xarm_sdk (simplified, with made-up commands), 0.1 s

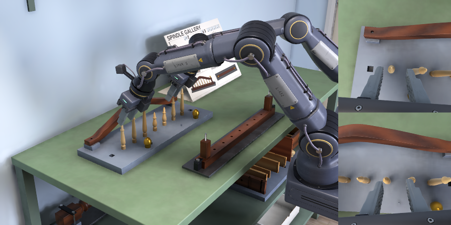R 608 170 138, 49 5 -87, 11 -99 0, 36. L 611 407 136, 50 0 -87, 0 -100 0, 36. Base. Camera -262 1312 725, 56 -72 -42, -79 -61 -1
right.set_servo_cartesian([607.5, 170.1, 137.8, 179.7, -29.5, 6.5])
right.set_gripper_position(279)
left.set_servo_cartesian([610.6, 407.0, 136.1, 179.9, -29.7, 0.3])
left.set_gripper_position(279)
base.move(0.0, 0.0, 0.0)

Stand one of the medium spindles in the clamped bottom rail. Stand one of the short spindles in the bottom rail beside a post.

right.set_servo_cartesian([625.4, 190.3, 126.6, 180.1, -29.9, 6.5])
left.set_servo_cartesian([622.7, 411.7, 136.6, 180.0, -29.9, 0.3])
base.move(-0.2, -0.1, 0.0)
